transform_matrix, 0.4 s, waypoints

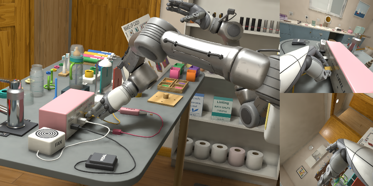R 573 -365 385, 65 76 8, 70 -63 34, 104, tips 9 -10 133, 25 112 135, 7 113 135, -11 113 131. L 722 15 48, 72 14 -68, 18 -98 0, 4, tips 16 -36 134, 17 -64 136, 7 -49 68, -11 -46 60. Camera -19 1338 652, 37 -87 -32, -91 -41 7
right matrix: -0.306 0.698 0.647 0.573 0.161 -0.632 0.758 -0.365 0.938 0.336 0.081 0.385; gripper: 0.104; thumb: 0.009 -0.010 0.133; index: 0.025 0.112 0.135; middle: 0.007 0.113 0.135; ring: -0.011 0.113 0.131
left matrix: 0.669 0.182 0.721 0.722 0.122 -0.983 0.135 0.015 0.733 -0.003 -0.680 0.048; gripper: 0.004; thumb: 0.016 -0.036 0.134; index: 0.017 -0.064 0.136; middle: 0.007 -0.049 0.068; ring: -0.011 -0.046 0.060

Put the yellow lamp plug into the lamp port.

right matrix: -0.306 0.699 0.647 0.576 0.163 -0.631 0.758 -0.365 0.938 0.337 0.079 0.383
left matrix: 0.665 0.182 0.724 0.722 0.122 -0.983 0.134 0.014 0.737 -0.001 -0.676 0.048; gripper: 0.005; thumb: 0.016 -0.035 0.134; index: 0.017 -0.065 0.136
